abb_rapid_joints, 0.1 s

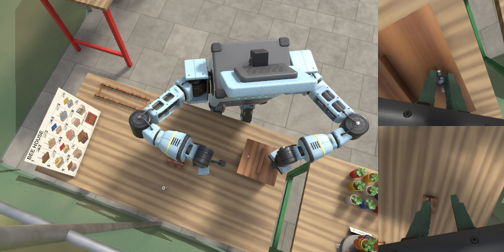R joints 125 54 -94 115 -77 95 -28, 419 -250 280, 0 0 -100, 100 0 0, 34. L joints 115 34 -104 113 -88 78 -165, 422 124 157, 0 -1 -100, 89 46 0, 16. Torso joints 473. Base. Camera 659 -291 1540, -34 -1 -94, 7 100 -3
T_ROB_R: MoveAbsJ [124.7,54.2,-93.8,115.4,-76.5,94.9,-28.4], vmax, fine, tool0;
T_ROB_R: g_MoveTo 33.7;
T_ROB_L: MoveAbsJ [115.5,33.9,-104.3,112.8,-87.7,77.9,-165.0], vmax, fine, tool0;
T_ROB_L: g_MoveTo 16.0;
Set_torso [472.8];
Set_base [0.0,0.0,0.0];

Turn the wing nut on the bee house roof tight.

T_ROB_L: MoveAbsJ [115.4,34.0,-104.1,112.8,-87.8,78.0,-167.4], vmax, fine, tool0;
T_ROB_L: g_MoveTo 0.0;
Set_base [0.1,0.0,0.0];
